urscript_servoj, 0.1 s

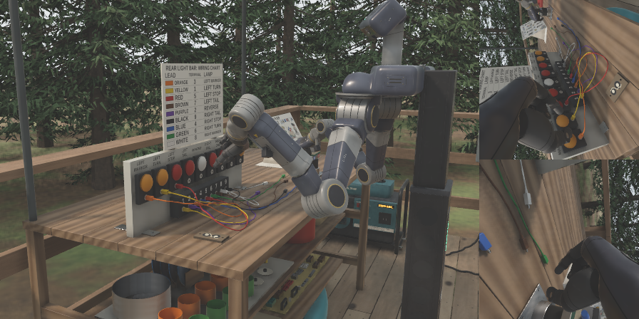R joints 57 25 -26 96 13 -68 -51, 496 -509 116, 12 -57 -81, 98 20 0, 12, tips 15 28 125, 15 66 126, 7 43 75, -10 40 66, -21 39 60. L joints 83 53 -30 91 95 -110 -108, 402 436 288, 71 0 -71, 0 100 1, 13, tips 15 -27 124, 15 -67 126, 6 -44 74, -10 -41 66, -21 -39 59. Torso joints 646. Base. Camera -224 1533 556, 45 -87 -20, -89 -46 0
servoj([1.0014, 0.4352, -0.4579, 1.6772, 0.2347, -1.1932, -0.8967]) # right
rq_move(223) # right
set_thumb([0.015, 0.028, 0.125]) # right
set_index([0.015, 0.066, 0.126]) # right
set_middle([0.007, 0.043, 0.075]) # right
set_ring([-0.010, 0.040, 0.066]) # right
set_little([-0.021, 0.039, 0.060]) # right
servoj([1.4439, 0.9224, -0.5213, 1.5899, 1.6625, -1.9273, -1.8903]) # left
rq_move(221) # left
set_thumb([0.015, -0.027, 0.124]) # left
set_index([0.015, -0.067, 0.126]) # left
set_middle([0.006, -0.044, 0.074]) # left
set_ring([-0.010, -0.041, 0.066]) # left
set_little([-0.021, -0.039, 0.059]) # left
set_torso([0.646])
set_base([0.000, 0.000, 0.0000])

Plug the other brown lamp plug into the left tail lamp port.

servoj([0.9997, 0.4336, -0.4593, 1.6804, 0.2309, -1.1941, -0.8942]) # right
set_index([0.015, 0.066, 0.125]) # right
set_ring([-0.010, 0.040, 0.065]) # right
set_little([-0.021, 0.039, 0.059]) # right
servoj([1.4443, 0.9232, -0.5209, 1.5850, 1.6632, -1.9284, -1.8935]) # left
set_ring([-0.010, -0.041, 0.065]) # left
set_little([-0.021, -0.038, 0.059]) # left
set_base([0.000, -0.001, -0.0001])
